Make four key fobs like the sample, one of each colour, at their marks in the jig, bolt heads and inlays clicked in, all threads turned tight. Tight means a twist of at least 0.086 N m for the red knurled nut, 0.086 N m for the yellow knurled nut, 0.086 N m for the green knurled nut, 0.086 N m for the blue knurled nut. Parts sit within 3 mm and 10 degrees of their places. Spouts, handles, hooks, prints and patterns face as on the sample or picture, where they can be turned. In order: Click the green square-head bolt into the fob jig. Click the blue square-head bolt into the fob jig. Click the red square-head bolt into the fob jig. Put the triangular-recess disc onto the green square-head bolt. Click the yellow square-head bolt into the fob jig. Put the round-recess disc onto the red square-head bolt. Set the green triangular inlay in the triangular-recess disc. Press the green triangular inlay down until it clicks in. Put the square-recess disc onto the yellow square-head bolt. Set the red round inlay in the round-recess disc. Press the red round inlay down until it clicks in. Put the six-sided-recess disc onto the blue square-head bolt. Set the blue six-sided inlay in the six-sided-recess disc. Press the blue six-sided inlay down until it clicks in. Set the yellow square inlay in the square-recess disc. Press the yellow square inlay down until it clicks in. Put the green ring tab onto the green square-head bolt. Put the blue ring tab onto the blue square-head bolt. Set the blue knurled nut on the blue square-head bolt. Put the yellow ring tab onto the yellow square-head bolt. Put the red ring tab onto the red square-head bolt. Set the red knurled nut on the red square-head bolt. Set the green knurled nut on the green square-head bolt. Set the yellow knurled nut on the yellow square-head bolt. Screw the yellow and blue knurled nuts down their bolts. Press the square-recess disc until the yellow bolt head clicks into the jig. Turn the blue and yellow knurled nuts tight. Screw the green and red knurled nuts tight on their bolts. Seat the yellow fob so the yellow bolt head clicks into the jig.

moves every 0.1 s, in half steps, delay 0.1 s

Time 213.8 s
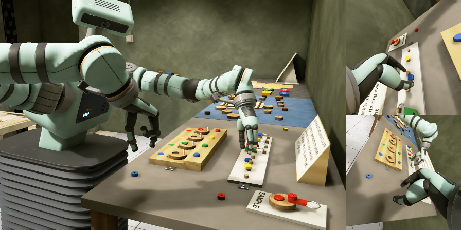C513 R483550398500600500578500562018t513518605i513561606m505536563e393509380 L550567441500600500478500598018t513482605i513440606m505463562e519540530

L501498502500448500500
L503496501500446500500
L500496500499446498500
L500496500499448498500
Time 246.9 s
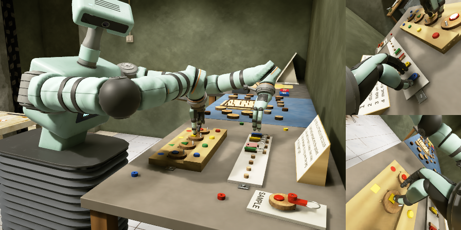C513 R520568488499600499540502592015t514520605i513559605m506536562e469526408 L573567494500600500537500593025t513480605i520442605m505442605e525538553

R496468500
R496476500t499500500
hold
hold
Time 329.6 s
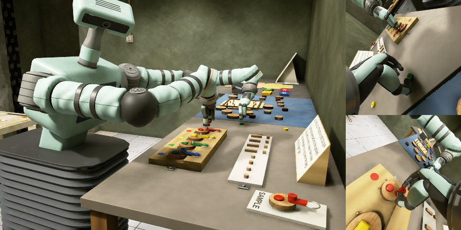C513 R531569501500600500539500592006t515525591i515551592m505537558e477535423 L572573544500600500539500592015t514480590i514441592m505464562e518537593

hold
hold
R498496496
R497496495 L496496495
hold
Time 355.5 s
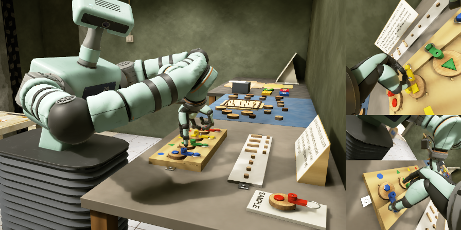C513 R507559443496600501497499600040t513502604i513574605m505537562e450533389 L524564481506600507405504530000t514470590i516453591m506464560e524512558

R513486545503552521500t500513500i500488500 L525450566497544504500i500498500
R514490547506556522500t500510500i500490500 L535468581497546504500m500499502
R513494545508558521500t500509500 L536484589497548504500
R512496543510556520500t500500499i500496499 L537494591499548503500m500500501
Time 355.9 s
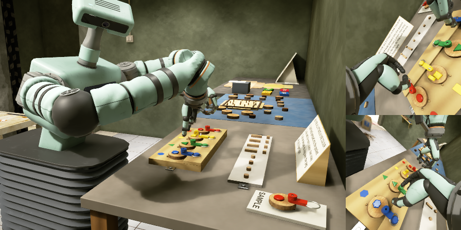C513 R510557453481598508537500593021t513515605i513560606m505537562e451530390 L530555495505600503420502560001t514471590i515450592m505463562e520517586

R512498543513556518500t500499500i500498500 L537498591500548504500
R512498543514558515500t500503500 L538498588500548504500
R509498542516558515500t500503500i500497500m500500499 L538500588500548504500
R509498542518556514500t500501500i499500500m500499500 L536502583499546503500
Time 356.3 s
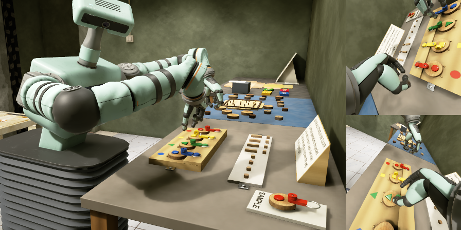C513 R513557463475593527573500568017t513517604i513558606m505537562e451529390 L539555515502600501447501585001t514471590i515450592m505463563e507519608

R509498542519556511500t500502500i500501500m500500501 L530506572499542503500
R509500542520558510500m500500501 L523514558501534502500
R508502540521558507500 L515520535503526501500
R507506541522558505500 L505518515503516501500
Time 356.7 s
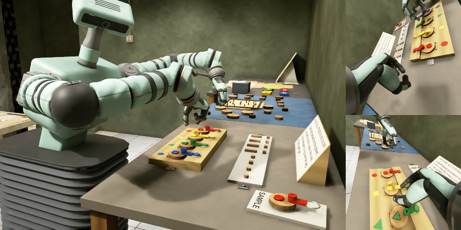C513 R515557472482587546593500536015t513519604i513558606m505536563e450527390 L545557529500600499470501595001t514471590i515450592m505463563e501519614

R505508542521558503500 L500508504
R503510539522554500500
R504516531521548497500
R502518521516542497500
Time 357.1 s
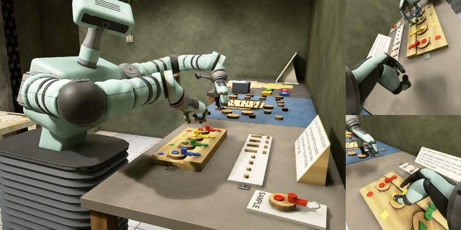C513 R518559482503578563600500495015t513520604i513558606m505537563e453527392 L546560531500600500477500597001t514471590i515450592m505463563e501520614

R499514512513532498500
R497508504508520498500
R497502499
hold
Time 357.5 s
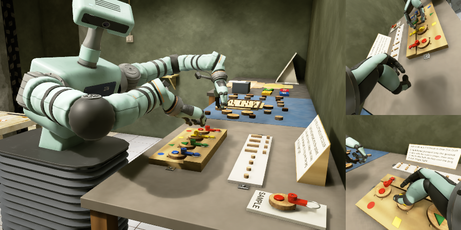C513 R519563485520571567596500471015t513520604i513558606m505537563e457535395 L546560531500600500477500597001t514471590i515450592m505463563e501520614

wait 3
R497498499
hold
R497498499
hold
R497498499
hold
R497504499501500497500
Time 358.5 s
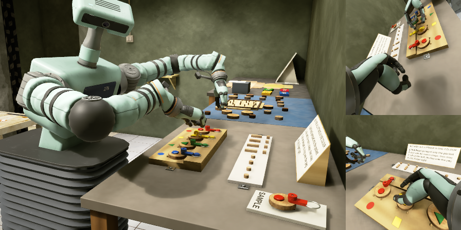C513 R519563485521571567595500470015t513520604i513558606m505537563e457535395 L546560531500600500477500597001t514471590i515450592m505463563e501520614

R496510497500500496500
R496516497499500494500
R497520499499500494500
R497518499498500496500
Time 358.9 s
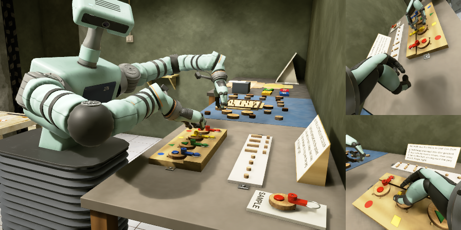C513 R519566485523571567595497470015t513520604i513558606m505537563e456538394 L546560531500600500477500597001t514471590i515450592m505463563e501520614

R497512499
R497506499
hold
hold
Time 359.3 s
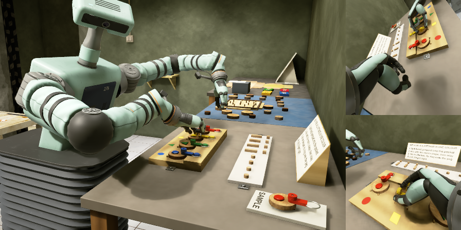C513 R519569485524571567595496470015t513520604i513558606m505537563e455542395 L546560531500600500477500597001t514471590i515450592m505463563e501520614

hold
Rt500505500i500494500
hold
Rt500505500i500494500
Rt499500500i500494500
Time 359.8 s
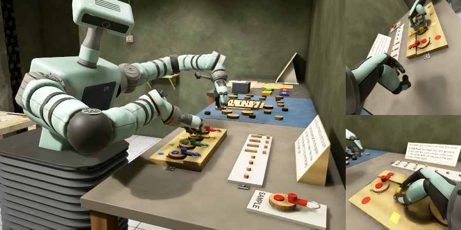C513 R519569485524571567595496470010t513523605i513554606m505537563e455542395 L546560531500600500477500597001t514471590i515450592m505463563e501520614

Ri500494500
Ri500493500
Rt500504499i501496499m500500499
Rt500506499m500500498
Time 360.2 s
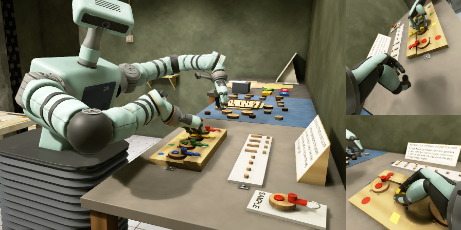C513 R519569485524571567595496470008t513522605i513549607m505537563e455542395 L546560531500600500477500597001t514471590i515450592m505463563e501520614

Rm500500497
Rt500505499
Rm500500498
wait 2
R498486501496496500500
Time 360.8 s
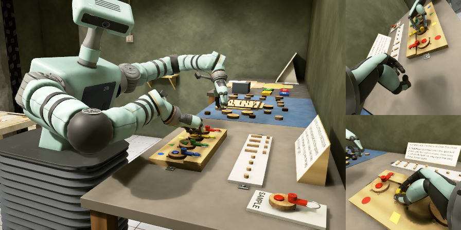C513 R519569485524571567595496470007t513523605i514549606m505537559e455542395 L546560531500600500477500597001t514471590i515450592m505463563e501520614

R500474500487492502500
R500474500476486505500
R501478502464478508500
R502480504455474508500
